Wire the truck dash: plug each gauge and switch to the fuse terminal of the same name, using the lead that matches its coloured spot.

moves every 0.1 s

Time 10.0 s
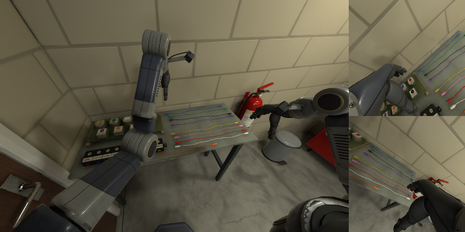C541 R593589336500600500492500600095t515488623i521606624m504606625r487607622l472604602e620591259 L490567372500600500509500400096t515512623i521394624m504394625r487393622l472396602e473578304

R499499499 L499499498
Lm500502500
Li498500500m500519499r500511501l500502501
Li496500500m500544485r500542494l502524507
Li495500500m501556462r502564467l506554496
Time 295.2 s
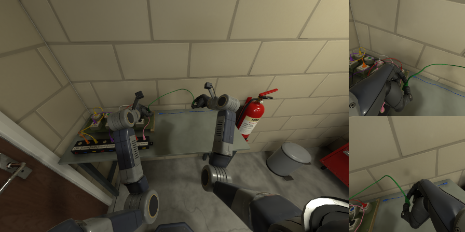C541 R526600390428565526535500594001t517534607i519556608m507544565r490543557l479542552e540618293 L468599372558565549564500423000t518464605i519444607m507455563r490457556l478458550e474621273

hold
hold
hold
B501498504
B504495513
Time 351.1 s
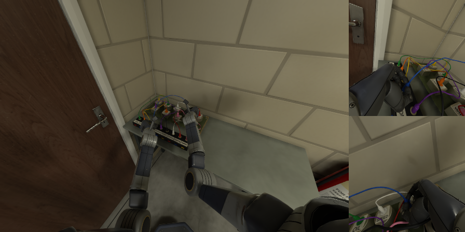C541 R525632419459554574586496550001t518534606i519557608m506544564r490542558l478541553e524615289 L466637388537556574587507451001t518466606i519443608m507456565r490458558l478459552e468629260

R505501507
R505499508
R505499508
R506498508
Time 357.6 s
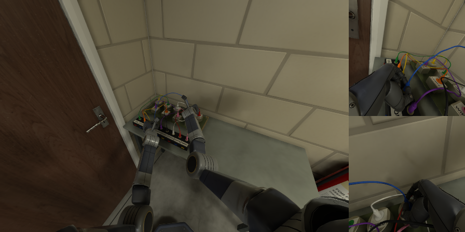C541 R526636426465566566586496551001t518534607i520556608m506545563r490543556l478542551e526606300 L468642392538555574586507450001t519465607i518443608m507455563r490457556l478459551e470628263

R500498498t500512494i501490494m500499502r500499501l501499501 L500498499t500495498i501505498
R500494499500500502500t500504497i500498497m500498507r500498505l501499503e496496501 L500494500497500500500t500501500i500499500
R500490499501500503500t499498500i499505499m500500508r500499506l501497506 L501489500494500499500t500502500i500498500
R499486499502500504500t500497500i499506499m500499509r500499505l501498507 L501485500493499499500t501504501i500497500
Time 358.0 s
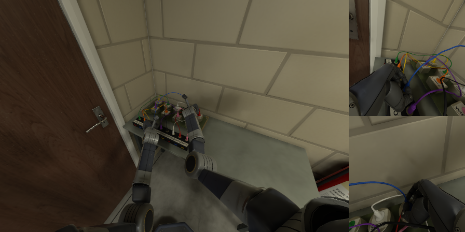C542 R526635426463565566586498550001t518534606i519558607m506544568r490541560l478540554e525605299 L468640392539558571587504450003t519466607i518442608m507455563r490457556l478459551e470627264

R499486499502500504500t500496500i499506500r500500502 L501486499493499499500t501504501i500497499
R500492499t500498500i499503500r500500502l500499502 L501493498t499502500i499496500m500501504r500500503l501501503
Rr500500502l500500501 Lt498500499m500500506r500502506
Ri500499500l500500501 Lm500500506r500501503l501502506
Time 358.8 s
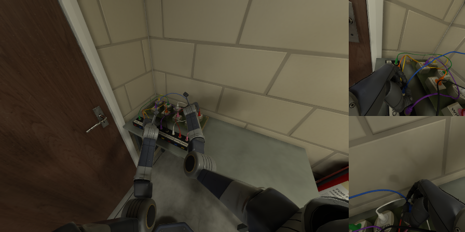C541 R526631426461563567586500550006t517531606i518562607m506543574r490541565l478539560e524604299 L468637392538562568587500451006t518468607i518437608m507457573r490460564l479460558e472625267

Rt500505500 L500499500t500495500i501506500
Ri501495500 L500499501
Ri501495500 Li501506500
R501500499i501495500 Li501506500
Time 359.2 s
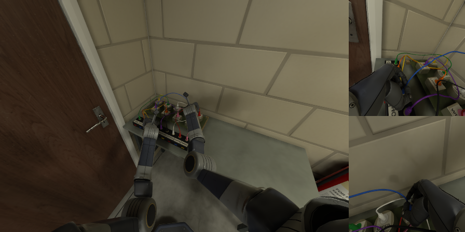C541 R526631426461563567586500550000t518536606i519557608m506543574r490540566l479539560e524605299 L468637393538562568587500451000t518464607i519444609m507456575r490460566l479461559e472625268

Rt500501500i500495500 L500500499t500499500i501506499
R500500498t500502500i500495500 L500501499t500498500i501506499
R500502498t500503500i500495500 L500503499t500497500i501505498
R500505498t500499500i500499500 L500505498t500496500i500501499
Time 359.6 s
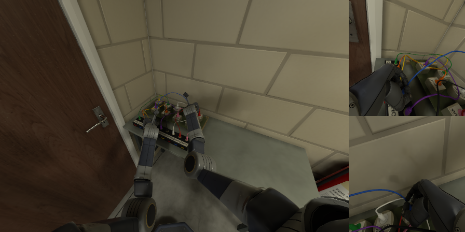C541 R526631426461562567586500550000t518537607i519553609m507543574r490540566l479539560e524605299 L468637393539562568587500451000t518463607i520448609m507456575r490460566l479461559e472625268

R500508498t500503498i501496498r500500499l500500499 L500508498t500497498i500504497m500500499
R500512498t500506497i501494496m500500498r500500497l501500498 L500512498t500494496i500507495m500500497r500499498l500500498
R500513498t501509496i502491495m500500497l501500497 L499515498t500497498i501506497r500500497
R500516498m500500497r500500497 L499518499498500501500t500496499m500500497l501500497
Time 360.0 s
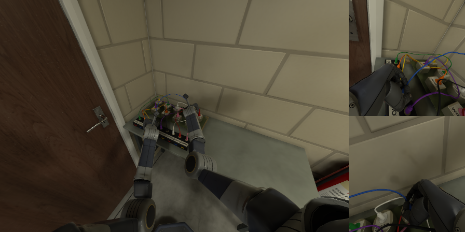C541 R526633427461562568586499551000t519537605i519553608m507543572r490540564l479539558e525605300 L468639393539561569587501451000t518463605i519448607m507456572r490460564l478461558e472626268

R500518499t500508497m500500497r500500497l501500497 L499520499t500495499i501506498m500500497r500500497
R501519499m500500497r500500497 L499521499m500500497r500500497l501499498
R501517498m500500497r500500497l501501498 L500518499t499494498i500507497m500500497l500500498
Rm500500497r500500497l500500498 L500517498497500500500i501508497m500500497r500500497l500500498
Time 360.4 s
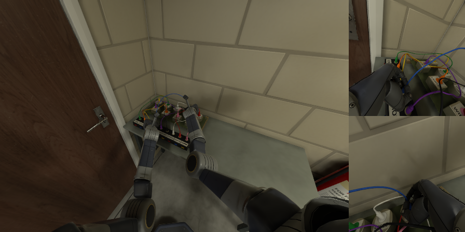C541 R526635428461561569586499551000t519538605i519553608m507543568r490540560l479539555e526605301 L468640394538561569587501451000t519462605i519448607m507456569r490460561l479460555e471626269

Lt500493498m500500497l500500498
Rm500500497r500501497l500500498 Li502509496m500500497r500499498l500499498
Lm500500497r500499498l500499498
hold
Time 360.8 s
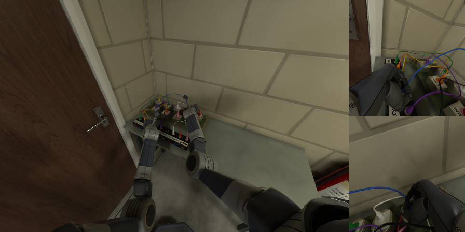C541 R526635428461561569586499551000t519538605i519553608m507543565r490541557l479539552e526605301 L468640394539561569587501450000t519462605i519448607m507456565r490459558l478460553e471625269

Rm500501498r499501499l500501499
Lm500499498r500499499l500499499
hold
Rm500501499r500502499l500501499
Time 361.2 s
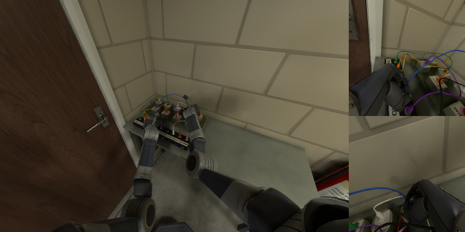C541 R526635428461561569586499551000t519538605i519553608m507545563r490542556l478541551e526605301 L468640394539561569587501450000t519462605i519448607m507455562r490458557l478458551e471625269

Lr499499499
R501514497 L500516497i502508497
R500507498499500500500t499503499i501496497m500499503r500499502l500500501 L500508498499500500500t499496499i501503498m500500502r500500501l501501501
R500500498500500500500t498496502i499505499m500498507r500499504l501499505 L500501499500500500500t499503501i499494500m500501507r500501506l500500503
R501498497t498492503i498511500m500499507r500497507l501497506 L500499498t499508503i499488501m499500507r500501505l500502504
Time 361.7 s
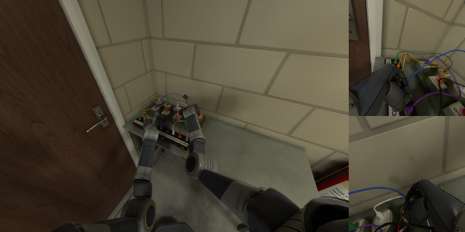C541 R526634427461562568586499551000t518536606i519555607m507543567r490542559l478540554e525605300 L468640393539562569587501450000t519463605i519446606m507456567r490459560l478459553e471625268

R502497495t498491503i498512500m500500506r500498508l501498506 L499498496t499509502i498487501m499501508l501502507
R504491492t499493501m500500506l500499504 L497492492t499507501m500502504r500500502l501502505
R505487488t500498499i500503500l500500503 L495488488501500500500t499503500i499497501m500501504r500500502l501501504
R506483486 L494484487r500500502
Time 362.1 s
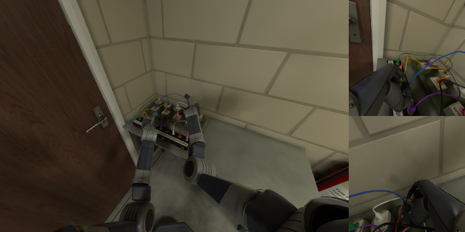C541 R528631423461561568586499551010t517529607i518565608m507543574r490540565l479539559e524608296 L466636389539561569587501451011t517471607i517434608m506457573r490459563l479461559e471627265

R506480488r500500501 L494480488i500501500m500499502r500500502l500500501
R504477493 L496476493t500499500r500500502
R502473497 L499471497
R502466495 L498462495r500501501
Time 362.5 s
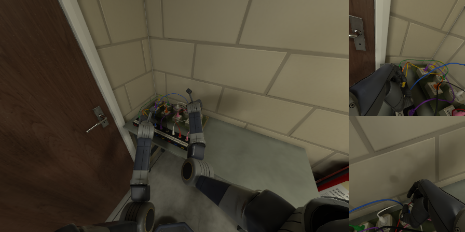C541 R529620420461562568586499551009t517529606i518565608m507543574r490540566l479539560e522608295 L465625387539561569587501450010t517471607i517435608m506456574r490459565l479461560e471627265

R504460490e491492502 L496456488
R508456482e490494499 L494452479
R511456475e492497497 L493451473
R512460473e494497497 L493453473
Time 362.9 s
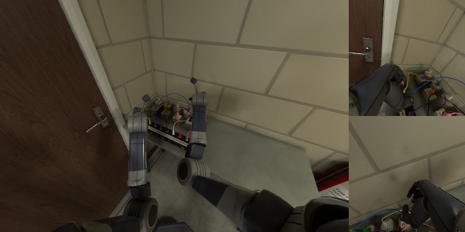C541 R533601412461561569586499550009t517529606i518565608m507543574r490540566l479539560e518606294 L462604378539561569587501451010t517471607i517435608m506456574r490460566l479461560e474624268

R511465476 L493458475
R510470480 L494464479
R508474483 L495470482
R506478486 L496475485
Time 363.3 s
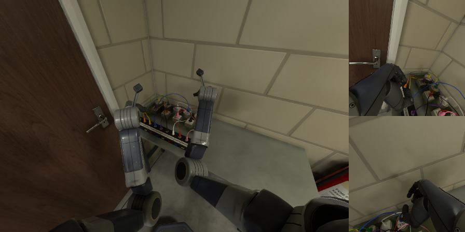C541 R537588404461561568586499550009t517529606i518565608m507543574r490540566l479539560e516605294 L460589369539561569587501451010t517471607i517435608m506456574r490460566l479461560e476620272

R505483488 L496481488
R502490493 L498489493
hold
R500500499
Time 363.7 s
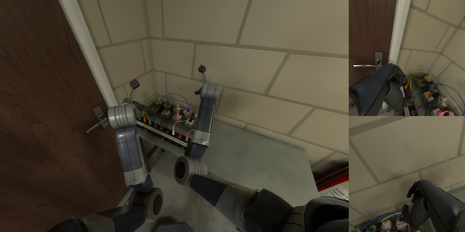C541 R538585401461561568586499551009t517529606i518565608m507543574r490540566l479539560e515604295 L459585367539561569587501451010t517471607i517435608m506456574r490460566l479461560e477618275

hold
L500500499
hold
hold
